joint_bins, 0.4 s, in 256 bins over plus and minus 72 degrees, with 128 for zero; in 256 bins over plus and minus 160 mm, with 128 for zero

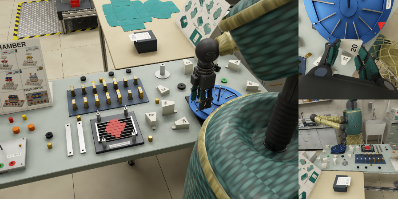R joints 125 60 49 132 96 71 -15, 543 -259 108, 0 1 -100, -99 16 0, 52. Torso joints 648. Base. Camera -159 391 899, 66 -39 -64, -51 -86 -1

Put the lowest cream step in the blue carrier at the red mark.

133 147 121 134 121 135 128 96 128 128 128 128
